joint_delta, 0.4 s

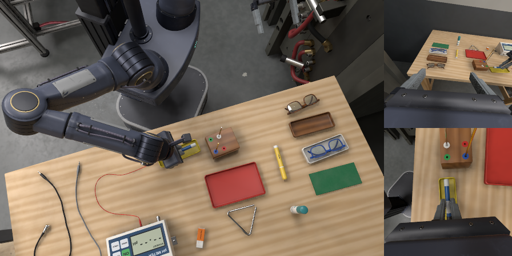R joints -59 -45 -84 127 -54 54 -45, 286 -377 46, 26 26 -93, 71 -70 0, 12. L joints -5 3 0 126 71 27 70, 446 76 241, 56 -68 -47, -76 -64 2, 110. Torso joints 454. Camera 397 -542 1022, -10 25 -96, 93 37 0

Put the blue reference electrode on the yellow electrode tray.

R496496485501489491500497
